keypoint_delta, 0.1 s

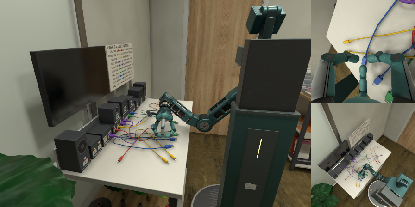R 32 482 780, -8 81 -58, 11 59 80, 21, tips 0 -19 137, 16 9 136, -16 9 136. Base. Camera 535, 0 35 94, 100 1 0

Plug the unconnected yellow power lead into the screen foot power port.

R503509457536498496522504504t500500500i500500500m500500500 B500500500
